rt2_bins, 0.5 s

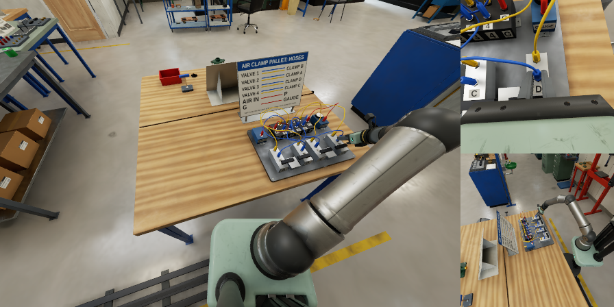R 544 -443 94, 61 18 -77, 29 -96 0, 14. Base. Head 0 55. Camera 5 150 714, 58 0 -82, 0 -100 0

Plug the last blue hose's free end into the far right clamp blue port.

0 129 128 118 128 128 128 254 128 128 128 128 128
